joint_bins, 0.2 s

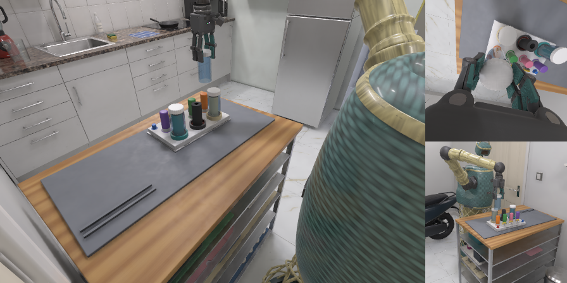R joints 148 42 33 99 -52 -77 39, 729 -335 284, 1 -1 -100, 14 99 -1, 54. Torso joints 590. Base. Camera 168 403 546, 47 -65 -60, -82 -57 -2

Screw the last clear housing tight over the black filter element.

130 124 138 136 131 127 117 102 128 128 128 128
